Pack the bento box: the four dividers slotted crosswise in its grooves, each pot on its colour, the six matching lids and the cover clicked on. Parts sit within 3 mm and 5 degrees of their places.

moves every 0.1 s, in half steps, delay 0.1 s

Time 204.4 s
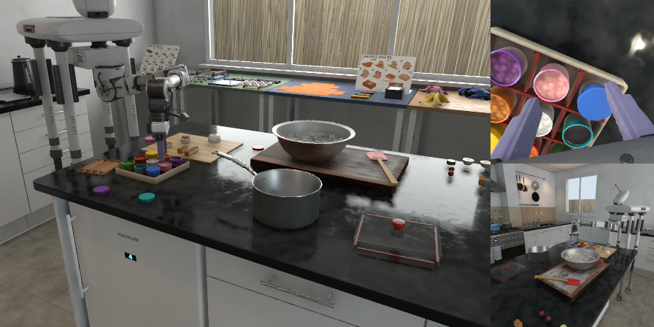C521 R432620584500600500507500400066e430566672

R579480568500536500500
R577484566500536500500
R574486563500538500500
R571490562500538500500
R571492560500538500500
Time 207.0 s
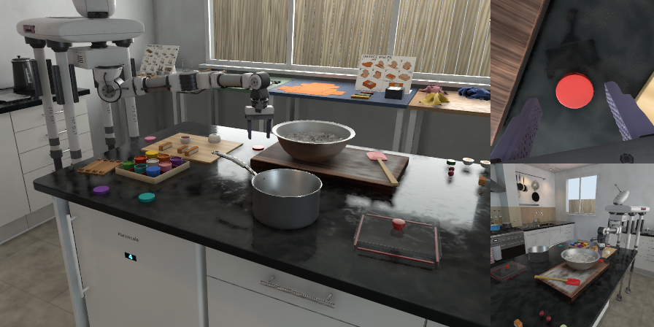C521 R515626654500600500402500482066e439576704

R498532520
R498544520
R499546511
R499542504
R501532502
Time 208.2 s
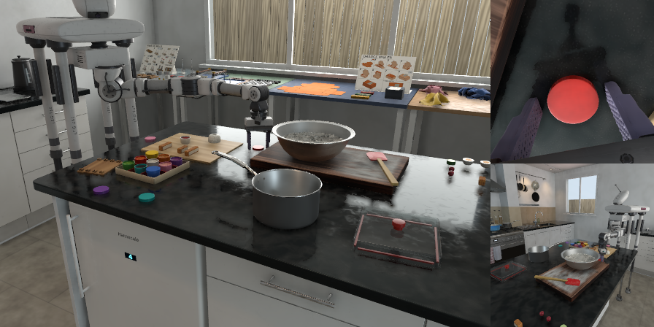C521 R514639658500600500402500482066e440582710

hold
R500500500500500500460
R500500500500500500490
R500500500500500500490
R499500498500500500490
hold
R500500500
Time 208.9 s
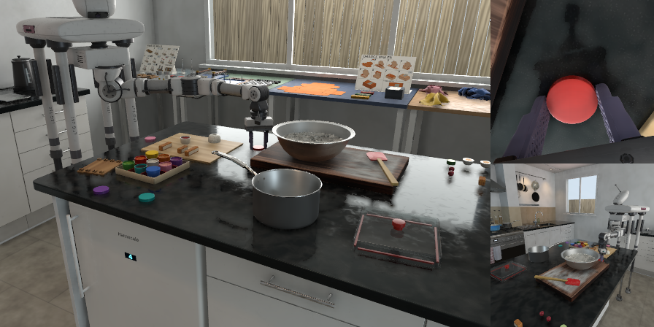C521 R514639658500600500402500482048e440582710

hold
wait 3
R500480500
R500456500
R498436499500504500500
R493430498502508499500
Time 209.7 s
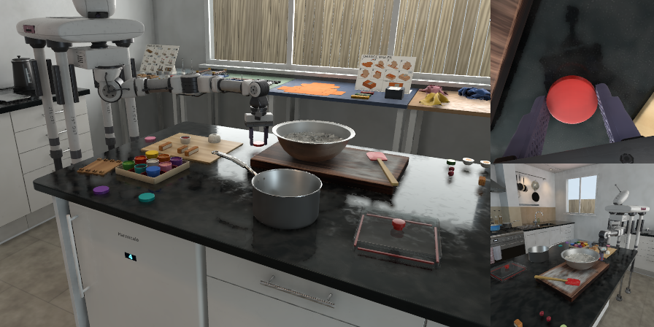C521 R514632658500600500402500483048e440580710

R473438487502512499500
R446456475502518501500
R422470463502526501500
R409476457502532501500
R402480453502534501500
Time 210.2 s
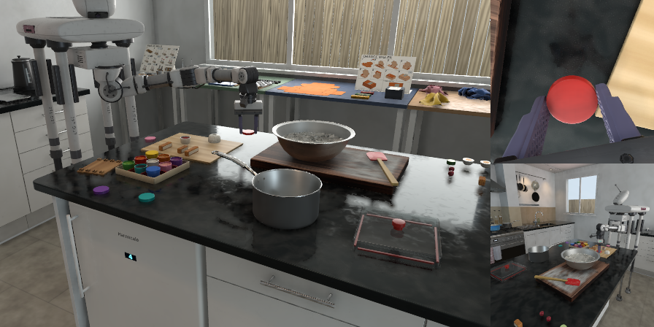C521 R501620651501600502400501500048e439572715

R399484451502536501500
R402486453502538499500e499498511
R404488452500538500500
R406492453502538501500
R406494453502538501500
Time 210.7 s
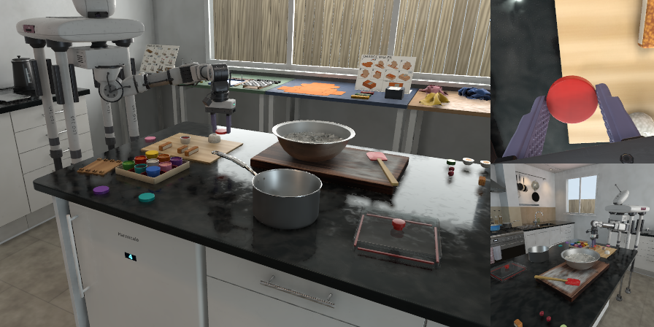C521 R475616639502600503406501534048e438569720

R406496453502538499500
R409498455502538499500
R409500455502538499500
R409504455502538499500
R408506453502538499500
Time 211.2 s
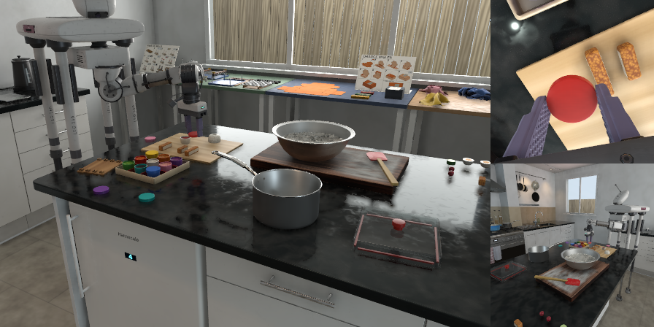C521 R449615626504600505424500565048e438568714

R406508453502538499500
R404510452502538499500
R403512450501536498500
R403514450501534498500
R404518452500534500500
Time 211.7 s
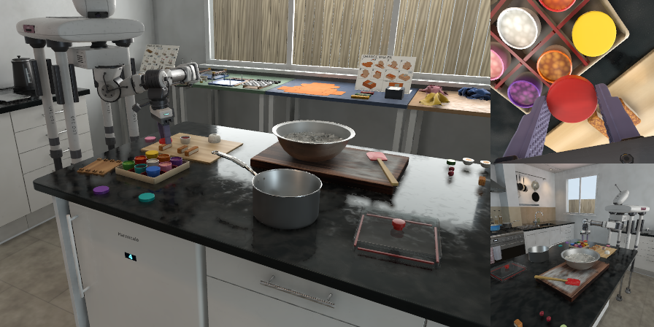C521 R424618614508600504451500587048e438567701

R409520455500530500500
R419522460499526498500
R444526473499520498500
R471530486500514500500
R490520495
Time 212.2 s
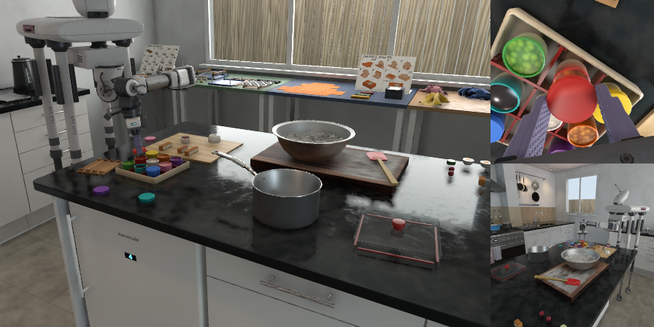C521 R404624604510599503473500596048e435568685

R498508499500502500500
hold
hold
R502510501
R505520503
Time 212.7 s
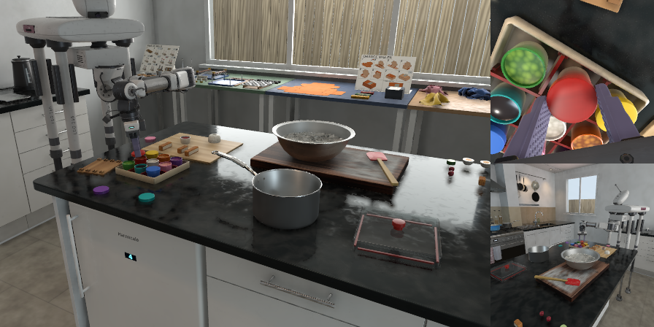C521 R403626603510599502475500597048e435570684

R504518501
R502512501e502514499
R502506501
R504504501
R506502500
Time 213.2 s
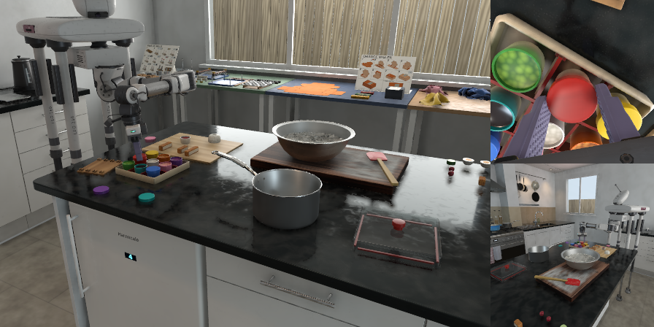C521 R404630604510599503475500597048e436573685

R506504500
R504506501
R504508501501500502500
R504510499497500509500
R504512499495500516500
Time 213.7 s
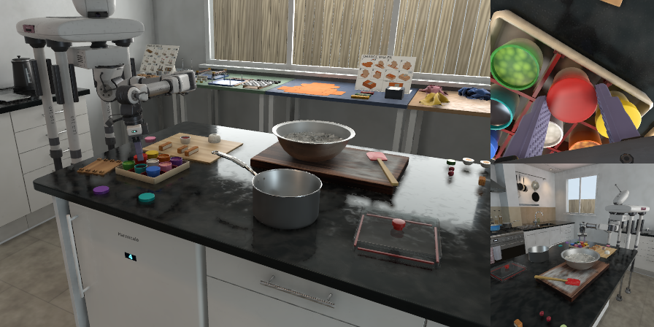C521 R405630604509600503475499597048e436573685

R502512501496500514500
R502520499498500507500
R502526499
R504532499
hold
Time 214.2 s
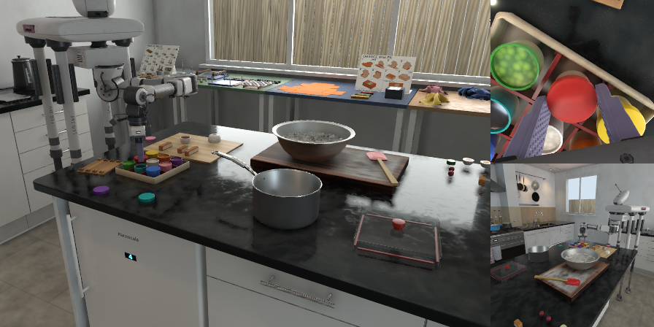C521 R405631604500600500475500597048e437577689

hold
R502522499
R502510499
R502502499
R502494499
R502492499
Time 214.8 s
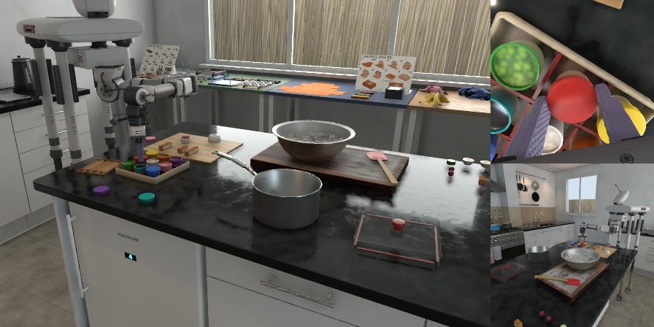C521 R405631604500600500475500597048e437577689

hold
R500498500
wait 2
R498502501
R498506499
R498506499
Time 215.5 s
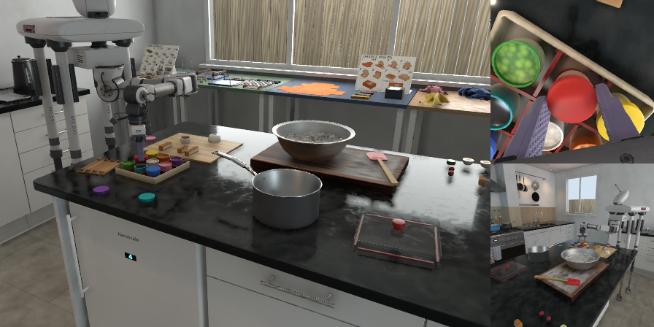C521 R405630604500600500475500597048e437576689

R499504498500500500519
hold
hold
hold
hold
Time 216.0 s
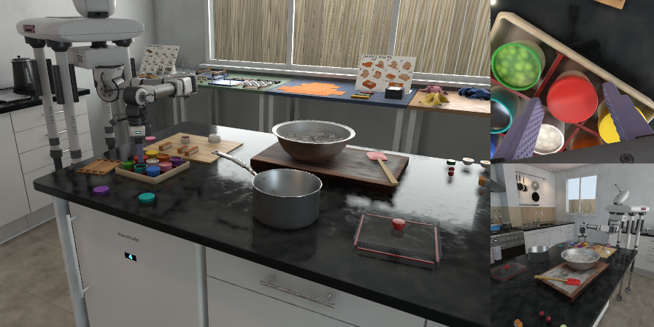C521 R405631604500600500475500597067e437576688

hold
R500484500
R500468500
R500460500
R500464500
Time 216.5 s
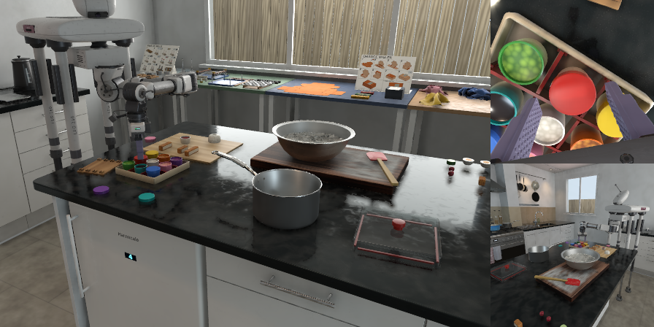C521 R405627604500600500475500597067e437575688

R500478500
hold
R500500500
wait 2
B500499500
B500496501
B501493502
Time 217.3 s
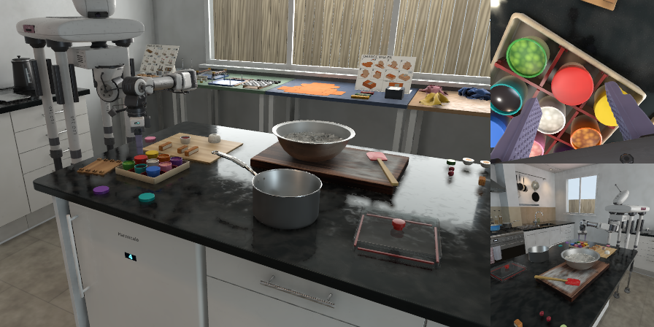C521 R405623604500600500475500597067e437572688

B501489503
B501486504
B501483505
B502481505
B502478506
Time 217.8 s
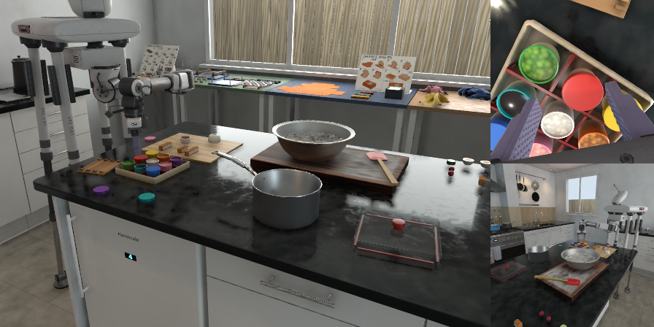C521 R402623600500600500474500596067e433572685

B502475507
B502473508
B503471508
B503468508
B503466509
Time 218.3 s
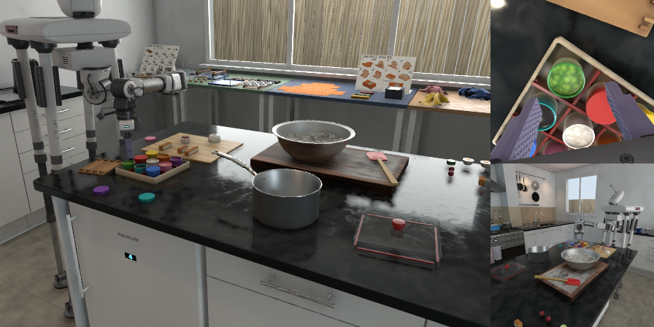C521 R398623592500600500471500596067e427572678

B503464510
B504462510
B504460511
B504459511
B504458512
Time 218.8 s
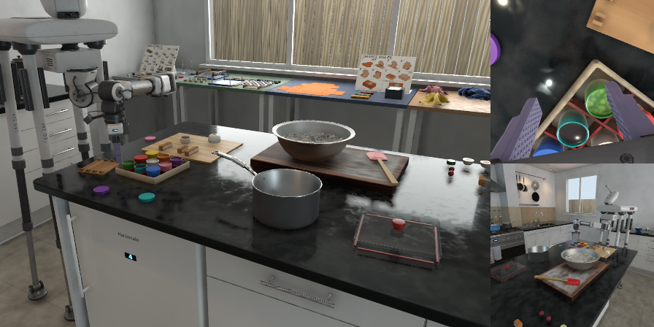C521 R391623580500600500468500595067e417572666

B504457512
B504456512
B504455512
B504455512
B504455512
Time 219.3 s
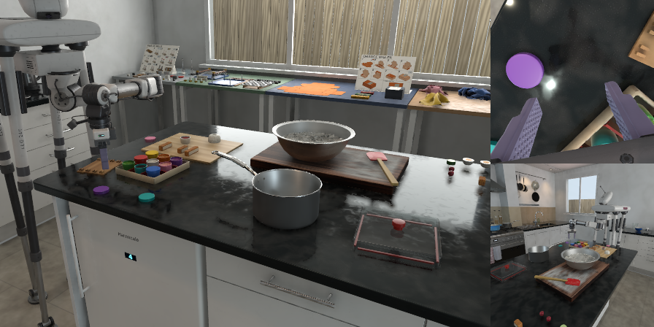C521 R384623565500600500463500593067e406572653

B505454513
B505454513
B504455512
B504456512
B504457512
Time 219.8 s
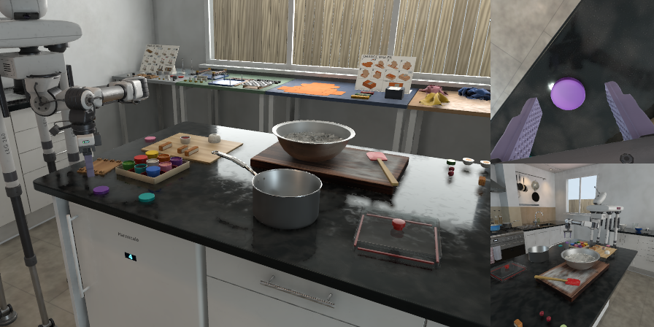C521 R377623549500600500459500591067e395572638

R500500500 B504457512
B504458511
B504460511
B504462510
B503463510
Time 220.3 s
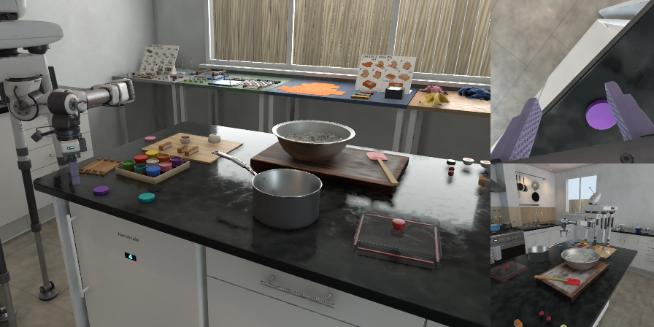C521 R371623535500600500455500589067e385572624

B503465510
B503467509
B503470508
B502472508
B502474507
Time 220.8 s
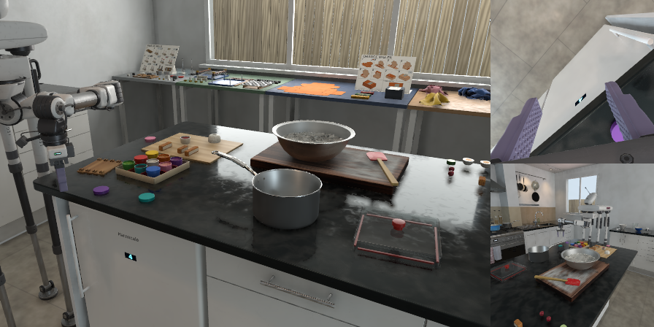C521 R367623523500600500452500588067e378572612

B502477506
B502480505
B502483505
B501485504
B501488503
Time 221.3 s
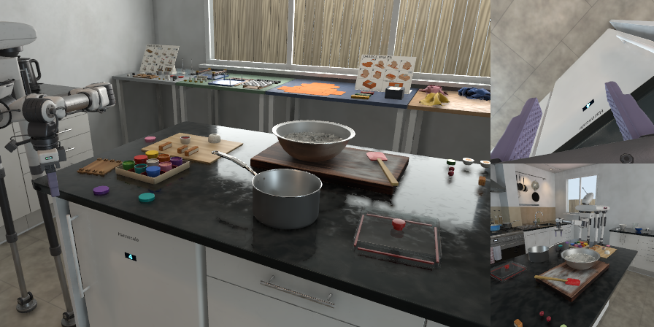C521 R365623515500600500450500587067e374572605

B501491502
B501495502
hold
B500498502
B500496505
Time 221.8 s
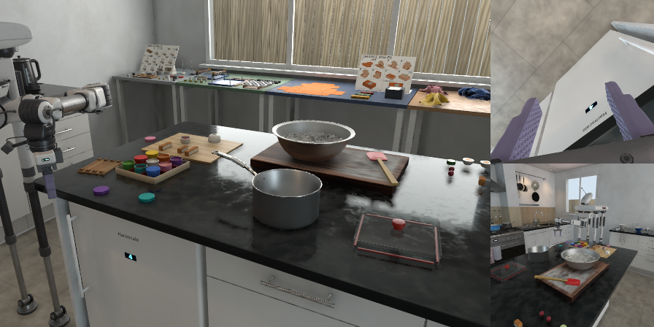C521 R364623512500600500449500586067e372572602

B500493511
B501490516
B501487520
B501484525
B502481530
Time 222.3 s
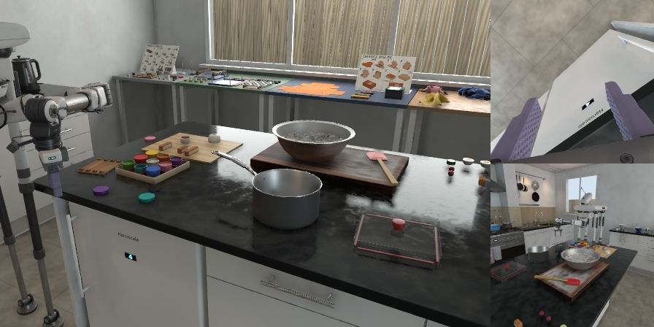C521 R368623515500600500445500584067e371572605

B502478534
B502475538
B503473542
B503471546
B503468549
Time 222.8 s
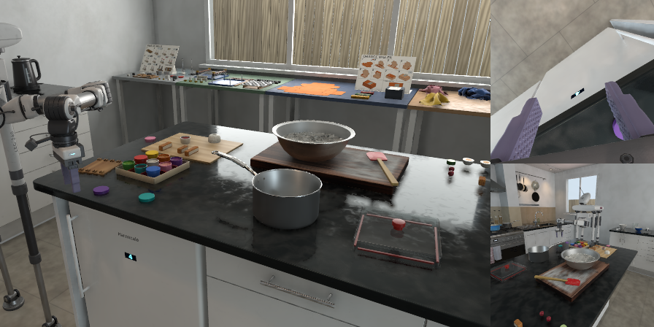C521 R377623522500600500435500576067e369572612

B504466553
B504464556
B504462559
B505461561
B505459564
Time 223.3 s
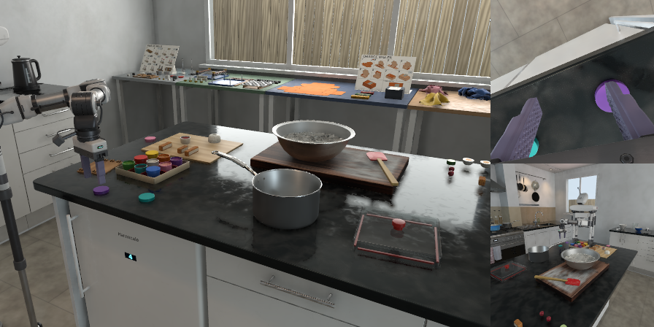C521 R389623536500600500421500561067e362572623

B505458566
B505457567
B506456568
B506455570
B506455571
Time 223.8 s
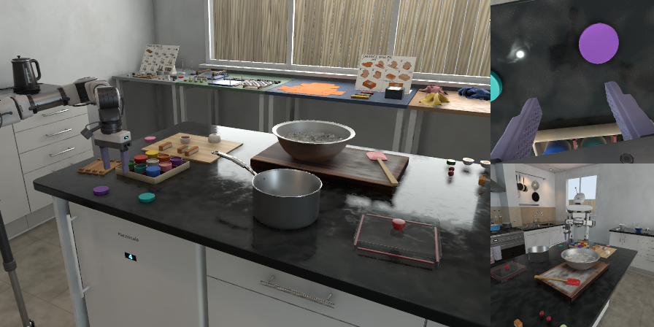C521 R399623556500600500408500540067e352572634

B506455571
B506455571
B506455571
B505455570
B505456569
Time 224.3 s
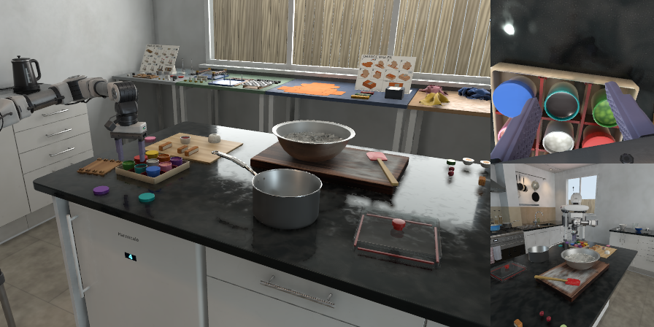C521 R404623580500600500401500514067e339572642

B505457567
B505458566
B505459564
B505461562
B505462559
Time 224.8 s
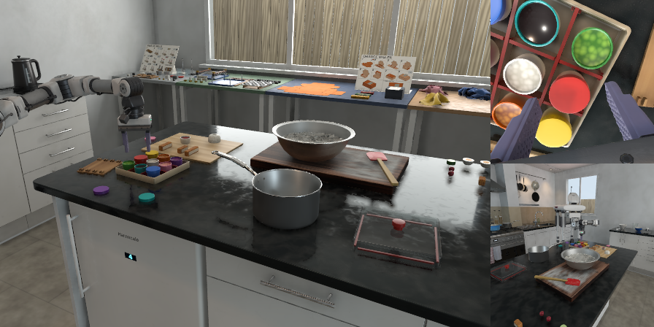C521 R403623603500600500401500488067e324572647

B504464556
B504466553
B503468550
B503470546
B503473542
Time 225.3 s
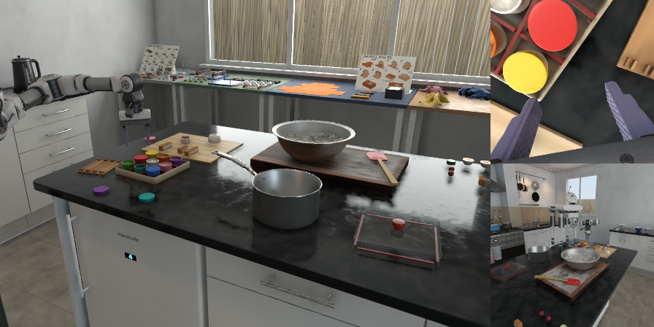C521 R398623621500600500405500468067e311572648

B503476538
B502478535
B501481530
B501484525
B501487521
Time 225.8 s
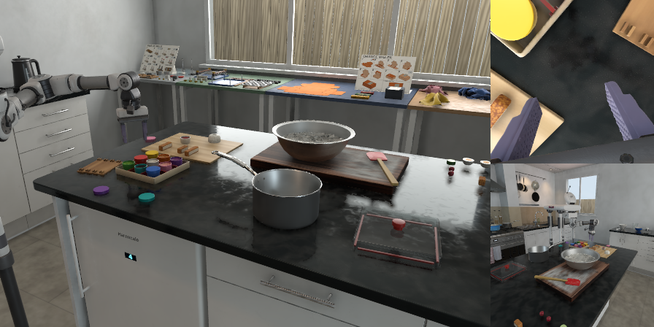C521 R392623633500600500411500455067e303572647

B501489516
B501493511
B500496506
hold
hold
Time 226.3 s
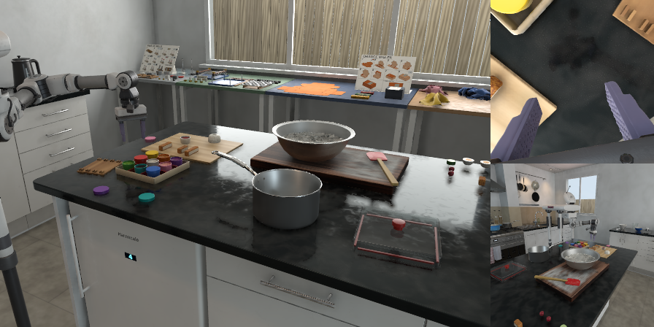C521 R390623637500600500413500450067e300572646

hold
hold
R502496527500502500500
R504492555500504500500
R509494583500508500500
